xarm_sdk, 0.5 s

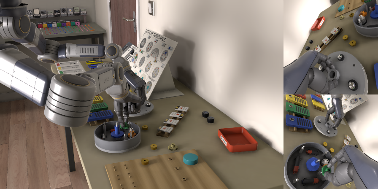R 449 -23 92, 0 0 -100, 53 85 0, 4, tips 15 32 124, 16 58 126, 7 44 65, -10 41 59, -21 40 53. L 520 242 46, 0 0 -100, -71 71 0, 24, tips 15 -26 124, 23 -65 125, 6 -65 125, -10 -43 56, -22 -42 51. Base. Camera 344 -1062 596, 15 92 -36, 99 -17 -2
right.set_servo_cartesian([449.2, -22.6, 92.2, -179.8, 0.1, 148.2])
right.set_gripper_position(33)
right.move_thumb(15.0, 32.3, 124.4)
right.move_index(16.0, 58.2, 125.9)
right.move_middle(6.6, 43.8, 65.5)
right.move_ring(-9.6, 40.9, 58.5)
right.move_little(-21.0, 40.3, 53.0)
left.set_servo_cartesian([520.4, 242.2, 45.9, 179.7, 0.1, -135.1])
left.set_gripper_position(211)
left.move_thumb(14.8, -26.2, 124.0)
left.move_index(23.3, -65.4, 124.9)
left.move_middle(5.8, -64.7, 125.1)
left.move_ring(-10.2, -42.8, 55.6)
left.move_little(-21.8, -41.7, 51.0)
base.move(0.0, 0.0, 0.0)

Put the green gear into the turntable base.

right.set_servo_cartesian([450.3, -20.9, 87.3, -179.9, 0.0, 148.2])
right.set_gripper_position(0)
right.move_thumb(15.1, 37.5, 123.2)
right.move_index(16.7, 52.8, 124.4)
right.move_middle(6.6, 43.7, 66.1)
right.move_ring(-9.7, 41.1, 58.2)
right.move_little(-20.6, 40.2, 53.0)
left.set_servo_cartesian([520.5, 242.3, 46.3, 179.7, 0.1, -135.1])
left.set_gripper_position(80)
left.move_thumb(17.8, -55.2, 113.9)
left.move_index(21.8, -52.4, 120.8)
left.move_middle(5.4, -48.9, 118.2)
left.move_ring(-10.4, -43.0, 55.2)
left.move_little(-21.1, -40.9, 51.8)
base.move(0.0, -0.1, 0.0)
